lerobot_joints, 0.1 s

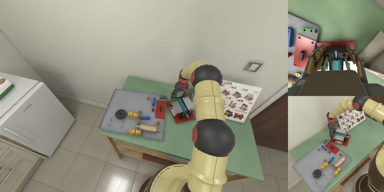R joints 12 45 27 63 0 45 -24, 724 -148 63, 0 0 -100, 20 -98 0, 79. Torso joints 349. Base. Camera 57 185 974, 61 -4 -79, -6 -100 0
{"j1.pos": 12.1, "j2.pos": 44.8, "j3.pos": 27.0, "j4.pos": 63.4, "j5.pos": 0.1, "j6.pos": 44.6, "j7.pos": -23.7, "grip.pos": 60, "t1.pos": 349.4, "forward.pos": 0.0, "left.pos": 0.0, "turn_left.pos": 0.0}

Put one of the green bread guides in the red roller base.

{"j1.pos": 12.1, "j2.pos": 43.7, "j3.pos": 27.7, "j4.pos": 64.6, "j5.pos": 0.1, "j6.pos": 43.9, "j7.pos": -24.1, "grip.pos": 52, "t1.pos": 349.4, "forward.pos": 0.2, "left.pos": 0.0, "turn_left.pos": 0.0}
